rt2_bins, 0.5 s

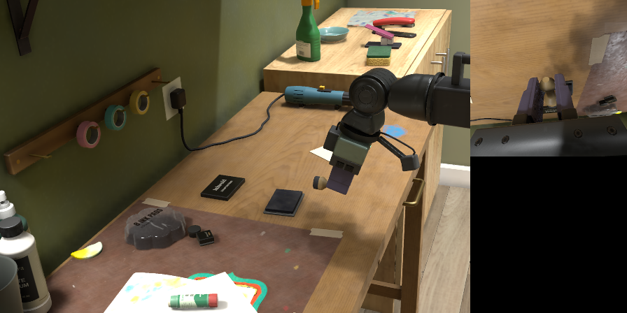R 594 -66 63, 31 2 -95, -7 100 0, 19. Camera 317 862 584, 42 -80 -43, -90 -43 -8

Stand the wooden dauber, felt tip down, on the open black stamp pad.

0 128 128 133 128 129 128 212
